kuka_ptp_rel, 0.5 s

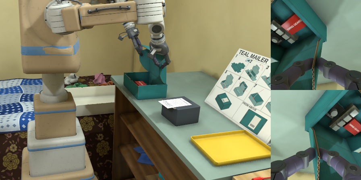R joints 103 34 -99 103 -57 -3 35, 482 -127 992, 34 38 -86, -60 79 11, 0, tips 0 -6 145, 0 7 146. L joints 105 35 -102 105 -55 -3 37, 479 132 991, 35 -38 -86, 59 80 -12, 0, tips 0 7 144, 0 -7 146. Torso joints 504. Base. Camera -77 -1314 1336, 33 88 -34, 94 -33 5

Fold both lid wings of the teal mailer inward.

R: PTP_REL {A1 -10.85, A2 7.77, A3 2.63, A4 15.85, A5 12.55, A6 -22.99, A7 14.85}
L: PTP_REL {A1 -10.34, A2 7.18, A3 2.53, A4 15.19, A5 11.34, A6 -23.56, A7 14.98}
L: GRIP(0.3)
